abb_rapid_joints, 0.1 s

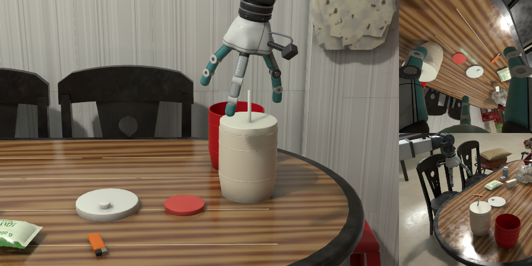R joints -76 85 85 -3 -79 -31, 218 635 296, 10 17 -98, -31 94 13, 142, tips 0 -82 147, 71 41 147, -71 41 147. Torso joints 806. Camera -987 718 630, 95 -1 -32, -1 -100 0
MoveAbsJ [-76.3,85.1,85.1,-3.0,-79.0,-31.3], vmax, fine, tool0;
g_MoveTo 142.1;
Set_thumb [0.0,-81.8,146.7];
Set_index [70.7,40.8,146.7];
Set_middle [-70.7,40.8,146.7];
Set_torso [806.1];

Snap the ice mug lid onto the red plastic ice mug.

MoveAbsJ [-75.3,103.6,103.6,-3.1,-73.5,-40.7], vmax, fine, tool0;
